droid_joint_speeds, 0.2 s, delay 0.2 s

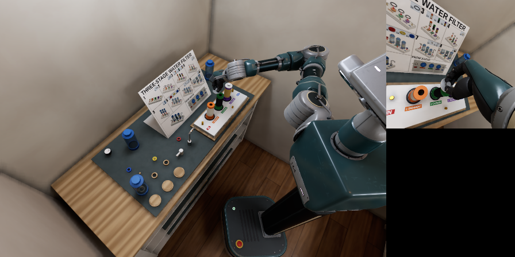R joints 101 122 -109 128 41 -79 83, 272 -543 210, 1 -2 -100, 35 -94 3, 7, tips 14 34 124, 24 55 125, 6 56 125, -10 43 56, -22 42 51. Torso joints 768. Base. Camera 429 215 954, -2 -57 -82, -100 5 0

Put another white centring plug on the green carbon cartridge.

[0.08, 0.04, -0.23, -0.06, -0.16, 0.12, 0.04, 1.00, 0.000, 0.000, 0.000, 0.000, 0.000, 0.000, 0.000, 0.000, 0.000, 0.000, 0.000, 0.000, 0.000, 0.000, 0.000, 0.000, 0.000, 0.000, 0.00]
